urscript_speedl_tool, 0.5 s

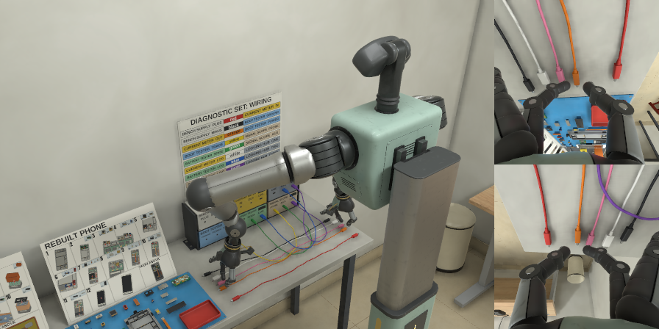R 385 1244 1640, 15 98 15, -71 -1 71, 18, tips 0 -19 145, 23 103 129, 0 17 147, -23 103 129. L -113 1255 1313, -20 98 -7, 40 1 -92, 18, tips 0 19 145, 23 -103 129, 0 -17 147, -23 -103 129. Base. Camera 1299, -1 50 86, 100 3 0

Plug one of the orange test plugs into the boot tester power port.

speedl(in_tool([0.027, 0.004, 0.059, -0.02, 0.00, -0.11]), a=5) # right
rq_move(218) # right
set_thumb([0.000, 0.000, 0.000]) # right
set_index([0.000, 0.000, 0.000]) # right
set_middle([0.000, 0.000, 0.000]) # right
set_ring([0.000, 0.000, 0.000]) # right
speedl(in_tool([0.009, 0.002, 0.044, -0.01, 0.00, -0.02]), a=5) # left
rq_move(217) # left
set_thumb([0.000, 0.000, 0.000]) # left
set_index([0.000, 0.000, 0.000]) # left
set_middle([0.000, 0.000, 0.000]) # left
set_ring([0.000, 0.000, 0.000]) # left
set_base([0.000, 0.000, 0.000])
